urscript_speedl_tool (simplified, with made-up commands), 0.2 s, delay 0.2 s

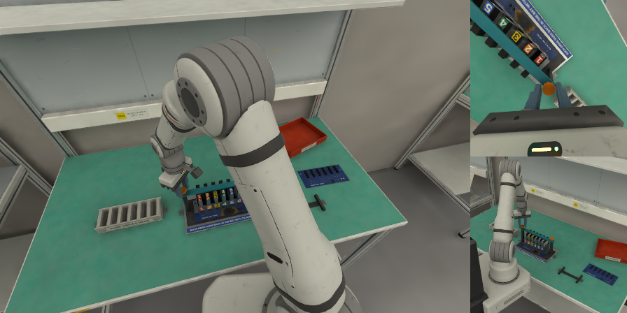R -182 627 431, 1 100 0, -41 0 -91, 29. Base. Camera 775, 0 73 68, 100 0 0

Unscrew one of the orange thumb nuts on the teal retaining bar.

speedl(in_tool([-0.001, 0.002, 0.000, 0.00, 0.00, -0.05]), a=5)
rq_move(255)
set_base([0.000, 0.000, 0.00])
